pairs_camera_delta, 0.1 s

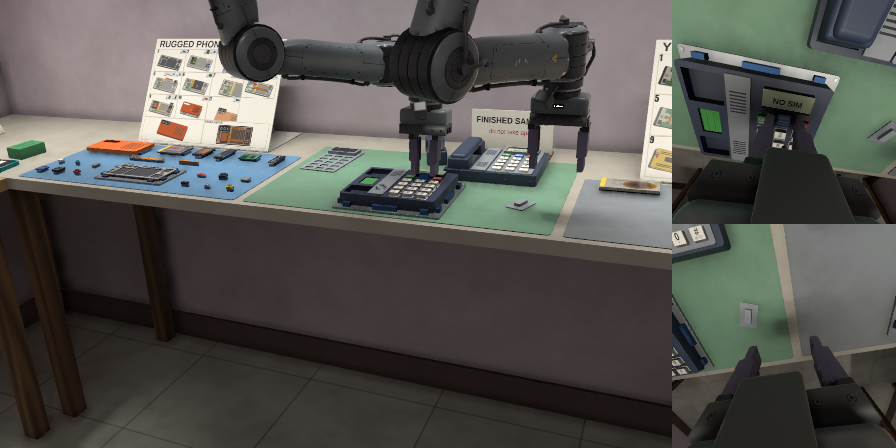R 396 -111 1264, 6 92 38, 91 11 -40, 71. L 180 -112 1430, 2 95 30, 91 11 -40, 29. Base. Camera 494, -6 -93 -38

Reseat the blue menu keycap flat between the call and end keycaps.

R: position x=+0 y=+0 z=+0 | L: position x=+0 y=+4 z=+1 rotation rx=+0.0 ry=+0.0 rz=-0.1 | base forward=+0 left=+0 turn_left=+0.0
